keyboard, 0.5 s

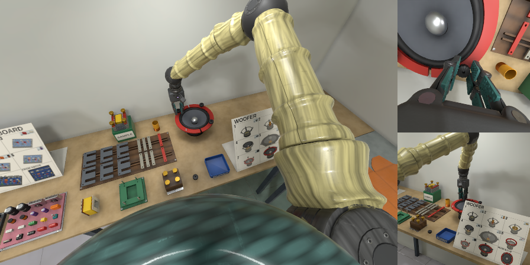R -122 714 732, 0 100 0, -96 0 -29, 25. Base. Head -19 52. Camera 846, 0 79 62, 100 0 0

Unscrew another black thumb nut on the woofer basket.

> q58 l1 x8
